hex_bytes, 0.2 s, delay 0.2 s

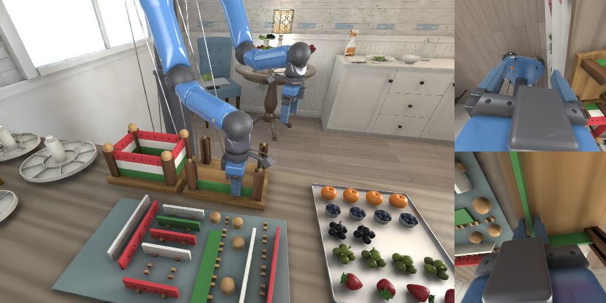R 26 487 497, 0 100 0, 23 0 97, 20. L 240 375 790, 0 100 0, -55 0 -83, 94. Base. Camera 539, 0 57 82, 100 1 0

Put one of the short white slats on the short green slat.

8AB78171B8017FF7E3BF3800800800800800800000800800800
